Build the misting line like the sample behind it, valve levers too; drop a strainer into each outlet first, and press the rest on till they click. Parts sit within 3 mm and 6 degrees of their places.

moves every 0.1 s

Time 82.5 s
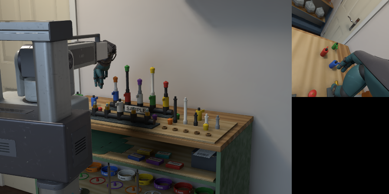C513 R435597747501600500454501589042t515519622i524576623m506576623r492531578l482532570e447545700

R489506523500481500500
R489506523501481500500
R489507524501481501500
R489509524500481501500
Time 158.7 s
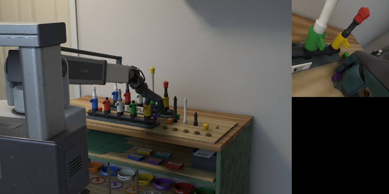C513 R508624699501600499599499513016t515532621i524562623m505562623r492528568l484530559e473569669

R501496500r500500496l500501499
R500491500
R497483500
R493475500501499500500
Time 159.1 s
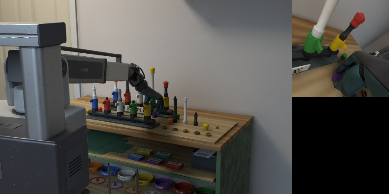C513 R508619699501600499599499513016t515532621i524562623m505562623r492528565l483531557e472565669

R483464499501497500500
R474457497500495500500r500501498
R467456497499494500500
R464458497499493500500
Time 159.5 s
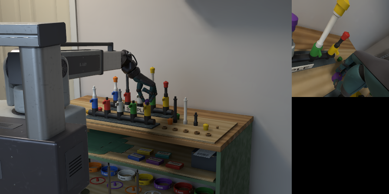C513 R497602698501600500598499519016t515532621i524562623m505562623r492529565l483531557e463550665

R461461497500492500500
R460463496500492501500
R458466496500492501500
R457470496500492500500
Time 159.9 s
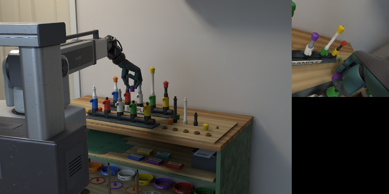C513 R480586696501600500595499531016t515532621i524562623m505562623r492529565l483531557e449537659

R463483497500494500500
R473496498500495501500
R487502499499497501500
R496502500
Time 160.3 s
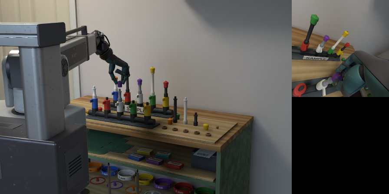C513 R467582694502600500593498538016t515532621i524562623m505562623r492529565l483531557e439533656

hold
hold
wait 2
R502500500
hold
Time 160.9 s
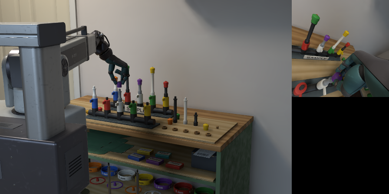C513 R467582694501600500593499538016t515532621i524562623m505562623r492529565l483531557e439533656

R502500501
hold
hold
hold
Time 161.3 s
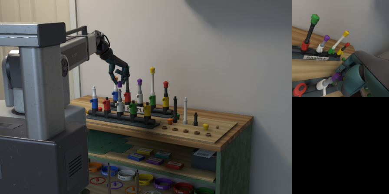C513 R467582694501600500593499538016t515532621i524562623m505562623r492529565l483531557e440533656

R500502500502500499500
R500505500503500498500
R500508500
R501510500
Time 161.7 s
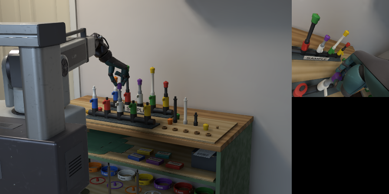C513 R467584694503600503593496538016t515532621i524562623m505562623r492529565l483531557e439535655

R501512500
R501512500
R501511501
R501514501
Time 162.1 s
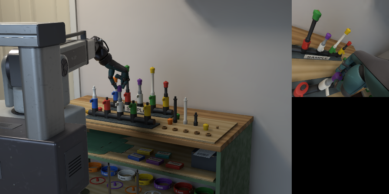C513 R467587694503600503593496538015t515532621i524562623m505562622r492529565l483531557e439538655

R501513501
hold
hold
R501508501t502516494i499492498m500492497
R501503501t500501500i500501500m500500501r500500501l499500500
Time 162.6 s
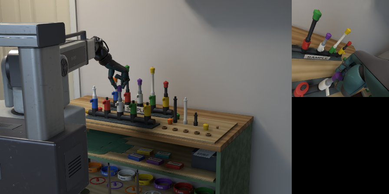C513 R467587694503600503593496538016t515531621i524563623m505563622r492529565l483531557e439539655

R502501501t500499500m500501500r500500501l500500501
R501499500r500500499l501500500
R501497500t500500499i500501500m500501499r500500499l501500500
R501496500i500501500
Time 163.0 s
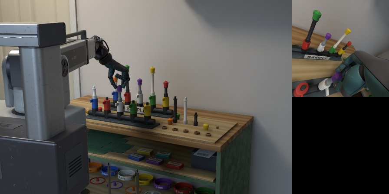C513 R467586694503600502593496537021t514529621i524565623m505565622r492529565l483531557e439538655

R501493500t500496500i500505500m500505500r500500501l500500501
R501490500t501492500i500508500m500509500r500500503l500500502
R501486501t501492501i500508500m501509501r500499506l500500508
R503483500t500495501m501504501r499501509l499501510
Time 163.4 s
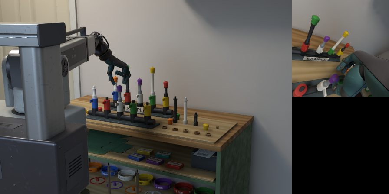C513 R467581695503600503593496538036t515522621i524573623m506573623r492528570l483531562e439534655

R513483497t500499501l499500506
R526486494r499502505
R539491492l500501502
R547497490r500501503l500501505
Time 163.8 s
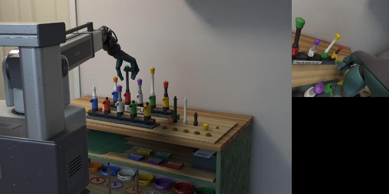C513 R480576692503600502593497538037t515521622i524574623m506573623r491530576l482532567e447529653

R551502489500500501500r500501502
R551505488l500501502
R550507488l500500501
R550508488499500500500
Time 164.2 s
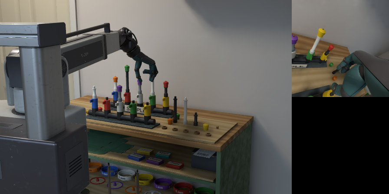C513 R501578687501600502593498538037t515522622i524574623m506573623r491531578l482532570e466530649

R550510489
R550512489
R549514489
R548515489500500500500
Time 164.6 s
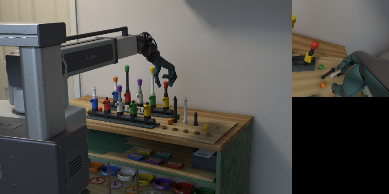C513 R523584683501600501593499538037t515522622i524574623m506573623r491531578l482532570e484534647

R548517489
R547520489
R545524490
R542527491500500500500
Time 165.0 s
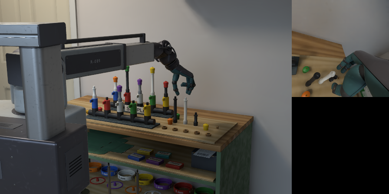C513 R543593679500600501592499538037t515522622i524574623m506573623r491531578l482532570e502541644

R537532491
R531536492
R521534495
R510528498
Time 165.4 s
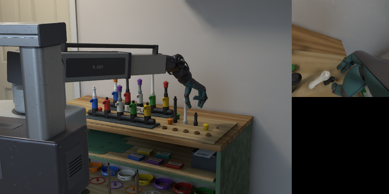C513 R555607676500600501592499538037t515522622i524574623m506573623r491531578l482532570e514553642

R503515499
R501505500
hold
R500500501499500500500
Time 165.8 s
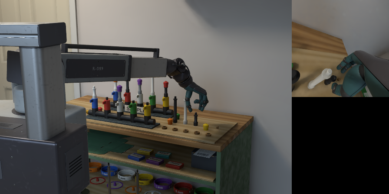C513 R555610676501600501593499538037t515522622i524574623m506573623r491531578l482532570e515557642

hold
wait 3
R499500501
hold
hold
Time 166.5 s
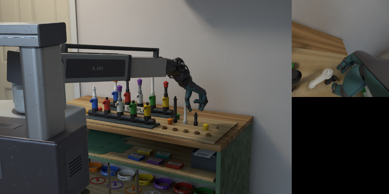C513 R555610676501600500592499538037t515522622i524574623m506573623r491531578l482532570e515557643

R500500500
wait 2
R501513501t500504500i500496500m500496500
R501526501t500505500i500495500m500494500
R501528500t500505500i500495500m500494500
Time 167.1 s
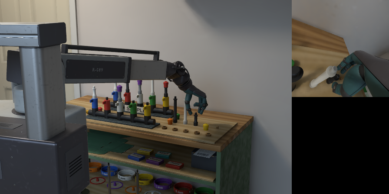C513 R555615676500600500592500538031t515524622i524571623m506570623r491531578l482532570e515562643

R501522500t500505500i500495500m500494500
R500513500t500504500i500495500m500494500
Rt500504500i500494500m500494500
Rt500505500i500494500m500494500
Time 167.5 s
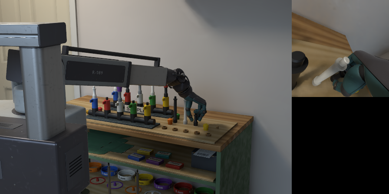C513 R555622676501600500592499538019t515530622i524564623m506562623r491531578l482532570e515567643

Rt500505500i500495499m500494500
Rt500505500i500495499
Rt500505500
Rt500505500i500499500
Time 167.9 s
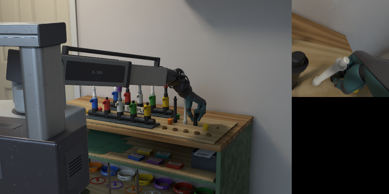C513 R555621676501600500592499538009t515534622i524559622m506557624r491531578l482532570e515567643

Rt500503499i499502501m500497499
Rt501510496i499498500m500493497r500499497l501500498
Rt502516493i498493498m500490495r500499496l502499496
Rt501512495i499494498m500493496r500499496
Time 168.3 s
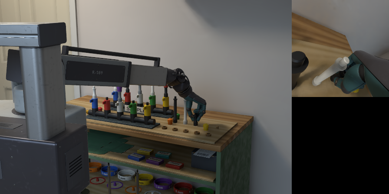C513 R555622676501600500592499538006t516537622i524559622m507556623r491531576l482532568e515567643

Rt500511496i499495499r500499496l502499496
Rr500499496l501499496
Rm499494498r500499496l501499496
Rr500499496l501499496
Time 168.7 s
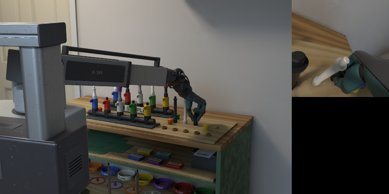C513 R555622676501600500592499538006t516536622i523559622m507556622r492529572l483530563e515567643

R500497501r500499496l501500497
R500493501r500499496
R500488501r500499496l500501498
R500483500
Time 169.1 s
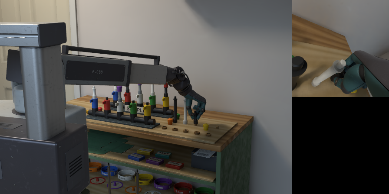C513 R555619676501600500592499538006t516536622i523559622m506555623r492528568l484530559e515564643

R495477498r500500496l500501499
R489473496
R477471492
R466471489
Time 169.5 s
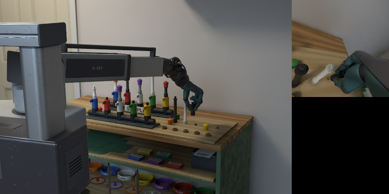C513 R550608674501600500592499538006t516536622i523559622m506555623r492528566l483531557e510555640

R459474488t499512495r500500497l501500500
R455478489t499514494i499495499m500493497
R454481491t500515493i499494498m499492496
R453483494t500516493i499493498r500501498
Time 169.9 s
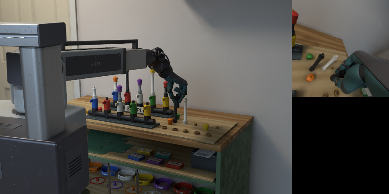C513 R531597668501600500593499538006t515537622i523559622m506555623r492528565l484531556e492546634

R452484499
R451486505l500500501
R453490513
R457493520
